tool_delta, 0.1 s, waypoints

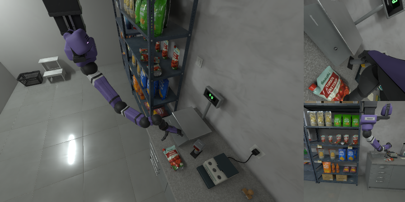R 145 908 502, 8 93 -36, 93 6 36, 93, tips 15 -28 112, 21 121 107, 4 122 111, -13 123 108, -30 118 85. Base. Camera 1101, 0 71 70, 100 0 0

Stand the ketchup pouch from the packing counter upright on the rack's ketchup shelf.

R500500501500501502500t500500500m500501500l501500500 B510500500
